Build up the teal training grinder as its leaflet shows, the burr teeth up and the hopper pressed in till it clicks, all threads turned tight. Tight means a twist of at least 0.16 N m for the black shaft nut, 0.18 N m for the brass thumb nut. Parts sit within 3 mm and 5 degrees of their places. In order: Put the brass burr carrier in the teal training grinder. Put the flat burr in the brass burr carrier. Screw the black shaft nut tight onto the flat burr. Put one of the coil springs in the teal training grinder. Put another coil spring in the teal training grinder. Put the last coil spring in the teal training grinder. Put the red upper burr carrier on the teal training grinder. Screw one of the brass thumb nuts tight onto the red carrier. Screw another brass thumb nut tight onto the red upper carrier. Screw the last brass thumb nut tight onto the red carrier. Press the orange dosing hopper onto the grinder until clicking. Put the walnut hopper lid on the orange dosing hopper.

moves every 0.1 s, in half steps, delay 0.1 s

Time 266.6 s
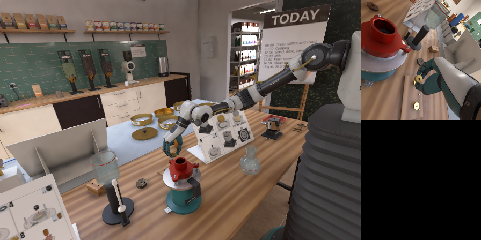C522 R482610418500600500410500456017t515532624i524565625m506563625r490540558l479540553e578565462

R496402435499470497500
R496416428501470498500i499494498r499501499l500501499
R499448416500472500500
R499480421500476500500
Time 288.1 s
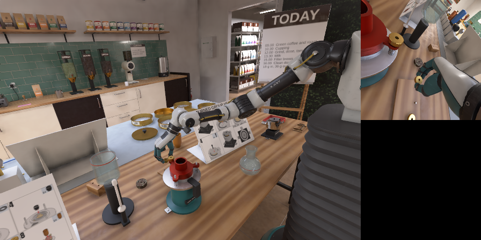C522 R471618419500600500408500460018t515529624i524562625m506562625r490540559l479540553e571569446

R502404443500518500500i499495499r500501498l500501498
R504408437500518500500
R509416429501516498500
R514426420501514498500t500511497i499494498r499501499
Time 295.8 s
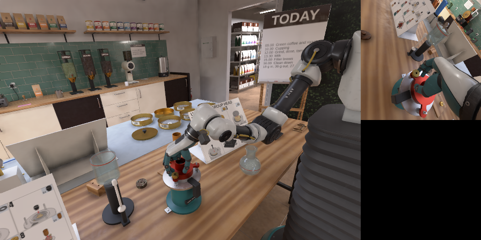C522 R488601374500600500400500502028t515526624i525572626m507567625r490541566l479539559e580582408

R476496449i500499500m500503501
R497498437
R507496439499500502500t505502501m501502500
R539496452t514507501i500501500
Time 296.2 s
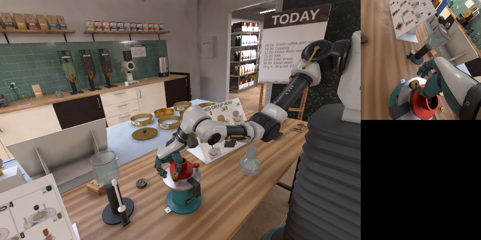C522 R481601369501600501400501502031t503520623i523566625m506566626r490541566l479539559e575576400

R563496478t514513500
R554500520t504505500
R525496548t499500500
R508496567
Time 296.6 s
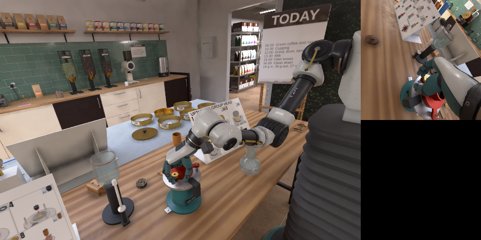C522 R490600363499600499400499501027t518528625i523567625m509572627r490541566l479539559e582582400

R498498576m497491498
R472500558m496482496
R447502528i496488499m498488497
R452496480i499493499m499499500
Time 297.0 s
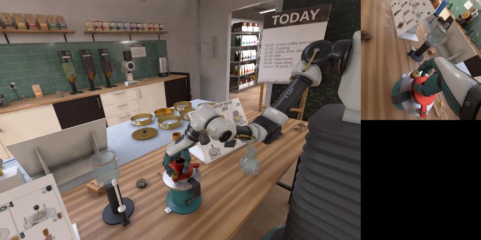C522 R488601374500600500400500502028t516526625i525572626m507567625r490541566l479539559e580582408

R478496449t499500500i500499500m500503501
R496496435
R506496436
R536496454t513507500
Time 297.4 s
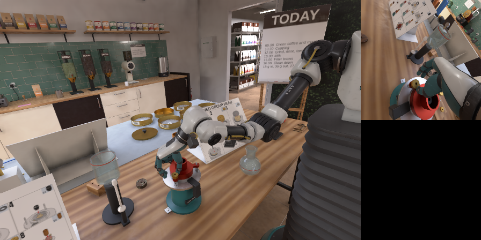C522 R482601367501600501400501502035t503517624i524567626m506567625r490541566l479539559e576576397

R561496484t512512499
R556498521t503504500
R527496548t499501500
R509498567t497499500m499494498
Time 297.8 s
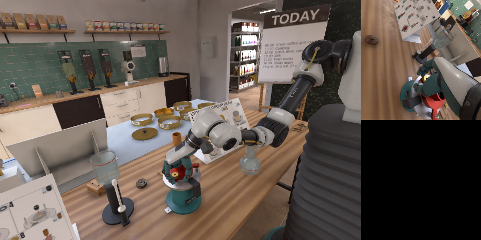C522 R490601363499600499400500502027t518527624i524567626m508572627r490541566l479539559e582581398

R501500573t498499500m497487497
R474500554m497482495
R447500523i496487498m499491497
R450494480m499500500
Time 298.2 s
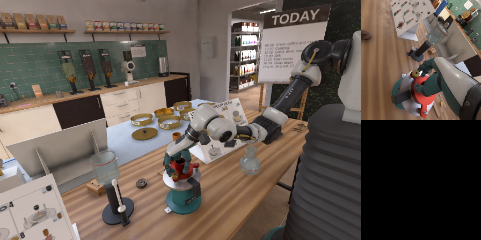C522 R486601375500600499400500502026t515526625i524569626m506565624r490541566l479539559e577580407

R477498451i500499500m500503502
R496498437i500501500
R506496438t506502500
R537496452t514506500
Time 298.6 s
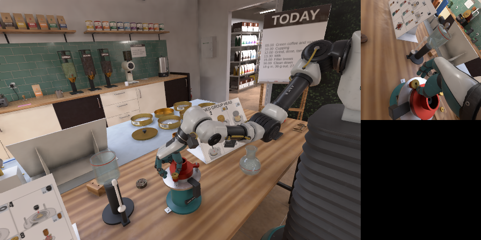C522 R481601369501600501400501503030t503521624i524567625m506567625r490541566l479539559e575576400

R565494475t518512500
R556498516t507506499
R525496548t500501500
R507498569t497499500m499497498
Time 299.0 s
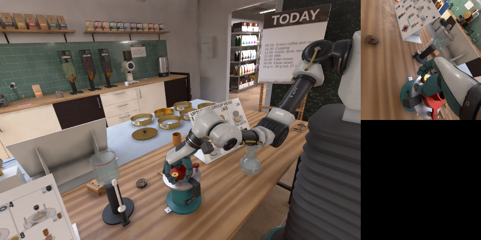C522 R490601363500600499400500502026t518528624i524567625m507570627r490541566l479539559e582581398

R497498578m497493497
R466500570m493488496
R440502548m494480495
R440500523i498507502m497481495
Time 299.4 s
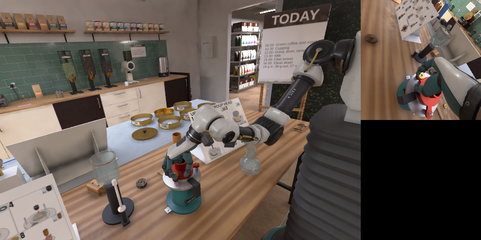C522 R489600368500600497400500498028t515527624i527561624m508579627r490541566l479539559e580582406

R457498501i498512503m499488496
R487500453i499503500m500501501
R501498439i499500500m501506503
R521496454t509509500
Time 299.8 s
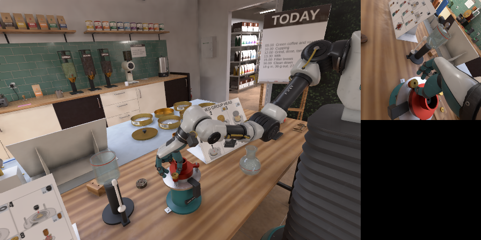C522 R481601370501600500400501502032t505518624i524569626m505562623r490541566l479539559e576576398

R533494480t515512500
R525496513t511512499
R512498532t501502500
R504496529t498498501
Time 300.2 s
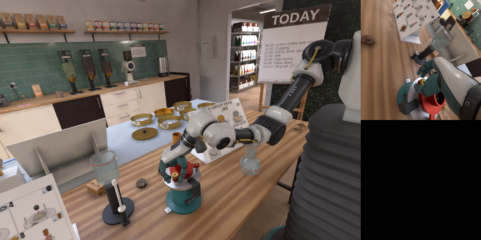C522 R486601365500600500400500502024t518528624i523568626m506567625r490541566l479539559e579579398

Rt497497501
Rt498498500
hold
hold
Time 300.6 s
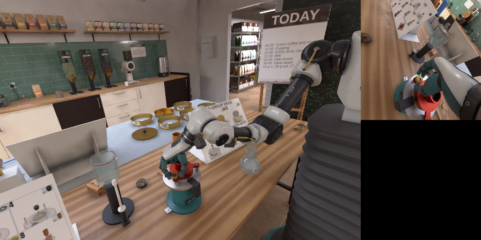C522 R486601369500600500400500502026t515527625i523568626m506567626r490541566l479539559e579579401

hold
R502496501
R501496503
hold
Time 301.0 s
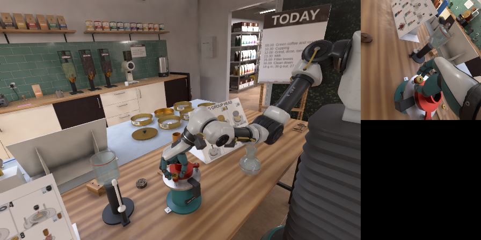C522 R486601368500600500400500502026t515526624i523568626m506567626r490541566l479539559e579579401

hold
hold
R503496499t500510500i500493500m500494500
hold
R503496499t500505500i500493500m500494500
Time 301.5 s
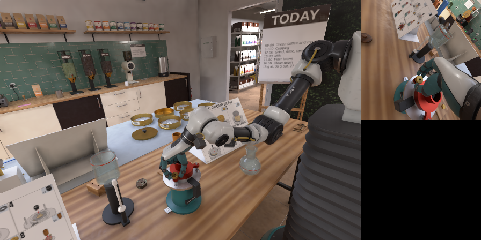C522 R486601368500600500400500502019t515530625i524564626m506565626r490541566l479539559e578579401

R503496499500502500500i500497499m500497499
R503496499502516501500t501515495i499492497m500492496r500500499l500500499
R503496499502530501500t503527489i498487495m499487493r500500497l500500497
R503496497500538500500t504535484i497483493m499483491
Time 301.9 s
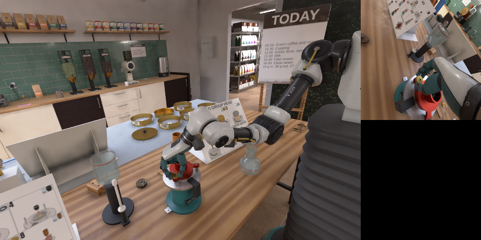C522 R485601368500600500400500510017t515531625i524562626m507564626r490541565l479539559e578579400

R503496499499540502500i497484494m499483492r500500497l501501497
R502494501499540502500t507533485r500500497l501501498
R502494501500538500500m499482492l501501498
R501494503500538500500t511533485r500500497l500500498
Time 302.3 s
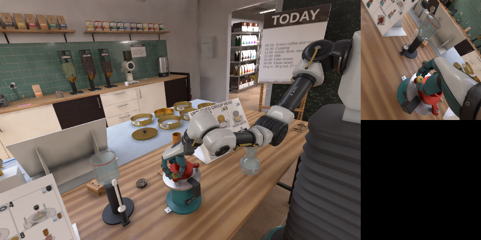C522 R486601368500600500407500537015t510533624i524560625m506564625r490541561l479540555e578577394

R501494503502540501500
R501494503502540501500t514533485r500501497l500500498
R503494503500540500500
R503494503500540500500t518533485r500501498l500501498
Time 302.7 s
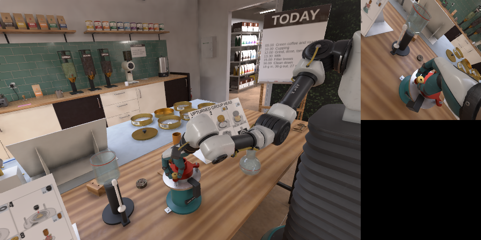C522 R485601368499600500420500560013t506533623i524558625m505564626r490541558l479540553e576572388

R504494506501542498500
R504494506501542498500t521532486i497489495r500501499
R504494506500540500500t522531486l500501499
R505494504502526501500
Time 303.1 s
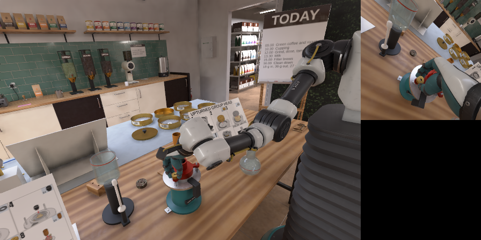C522 R485601368500600500439500580013t505533623i525559625m505563626r490542557l478541551e573566383

Rt522530487i496486495m500485493r499501499
R499494497i495484494m500490495
Rt521529487i495483493
hold
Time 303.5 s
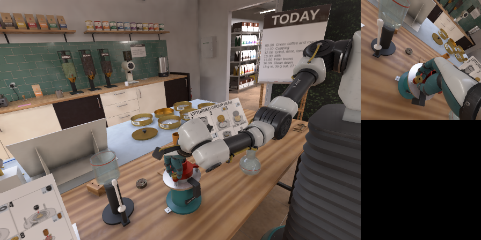C522 R486601369500600501446499584012t508533623i524562626m505560624r490543556l478542551e572563382

R503496499500500500500
hold
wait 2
R503496499500500500500
hold
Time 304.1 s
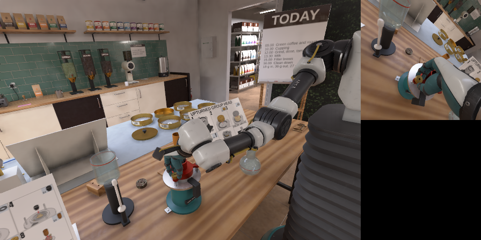C522 R486601369500600502445499584012t508533623i524562626m505560624r490543556l478542551e572563382

hold
Rm501491496
Rt514521492i497487495m501494497
R499494497498502499500t505506499i499496499m500498499
R497494497496504499500t500499500i500501500m499501500
Rt500497500i500503500m499503500
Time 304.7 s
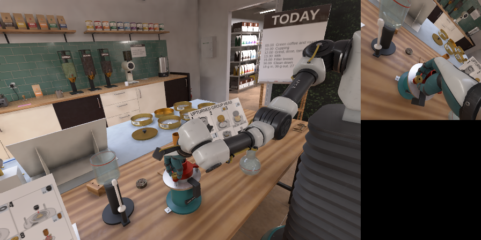C522 R486601369500600501446499584015t507532624i525562626m505561625r490543556l478542551e572563382

Rt502494500i500506500m500505500
Rt507491500i500509499m501510500r500499502l500499501
Rt509492501i499505500m501510501r500498506l500498503
Rt506496501i499502500m501505501r500499505l501498506
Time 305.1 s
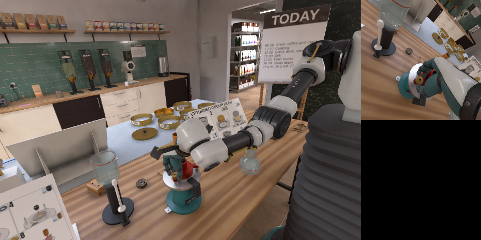C522 R485601368500600500446500584029t510525624i525569625m505568625r490542557l478542551e571562381

Rt503500500m501500500r501497505l501499504
Rt500502500i500499500r501498504l501498503
R504490499t500502500l501499503
R503468499m500499500r500500502
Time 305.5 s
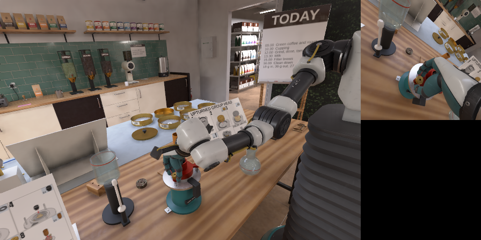C522 R485601368501600500446500584032t515523624i524570625m506570625r491539563l479539556e571562381

R500444506499498502500
R494430534499488502500r499501501l500500501
R490436567498476499500l500500501
R487450593496470499500r500501501
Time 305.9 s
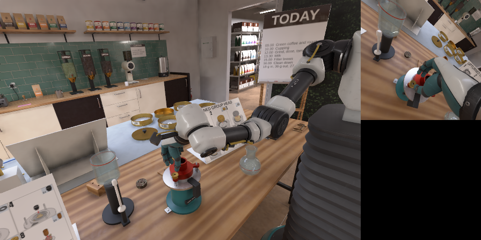C522 R484590372500600500442500581030t515524624i524569625m506569625r490540565l479539559e570562383

R488472602499468497500
R494500602501468496500
R503522601503468497500
R509542597505470498500
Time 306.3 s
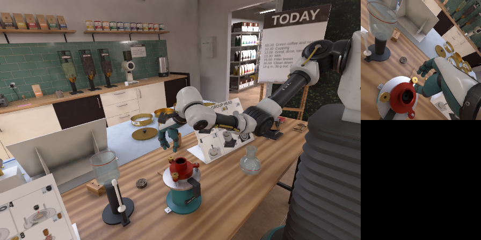C522 R482587393502600499425502566030t515524624i524569625m506569625r490540566l479539559e568569401

R511552593504474499500
R511558591503476499500
R511558591502478501500
R510560589499478502500
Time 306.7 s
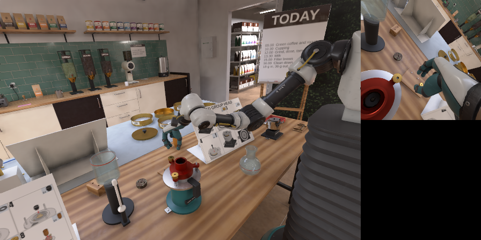C522 R483601415503600503413501549030t515524624i524569625m506569625r490540566l479539559e575577433

R510562589497478501500
R510564589497480501500
R509564586495482502500
R506560577495484502500
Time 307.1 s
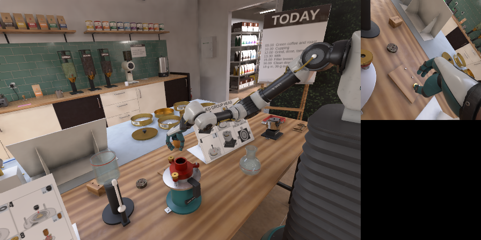C522 R485613431502600502407501537030t515524624i524569625m506569625r490540566l479539559e580573453

R506552564495486502500
R503542537497490501500
R504534518
R501522503
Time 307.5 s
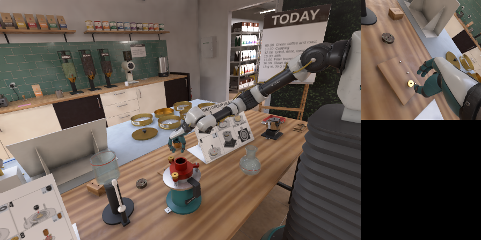C522 R485624442501600499404501528030t515524624i524569625m506569625r490540566l479539559e584567466

R502512501
hold
R502500501
hold
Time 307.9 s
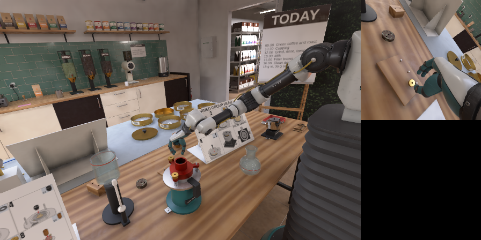C522 R485626443501600499404501528030t515524624i524569625m506569625r490540566l479539559e585569465

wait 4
R501496496
hold
hold
R503500499
R504516499
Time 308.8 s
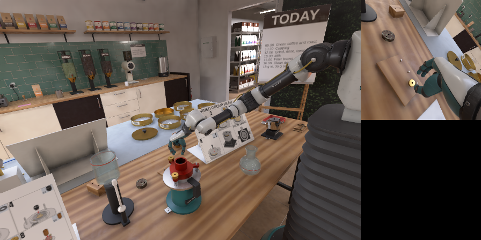C522 R485626443501600499404501529030t515524624i524569625m506569625r490540566l479539559e585569464

R505532498501498503500
R505542498
R504544499
R504536499
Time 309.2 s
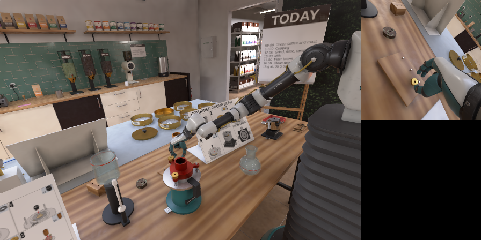C522 R486634443500600500404500528030t515524624i524569625m506569625r490540566l479539559e587574460

R503526499
R501512498
R500504500
hold
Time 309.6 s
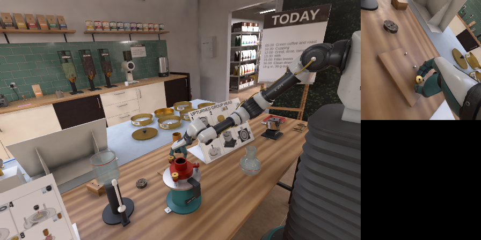C522 R486639443500600500404500528030t515524624i524569625m506569625r490540566l479539559e587576457

hold
hold
Rt500505500i500495500m500496500
hold
Ri500495500m500495500
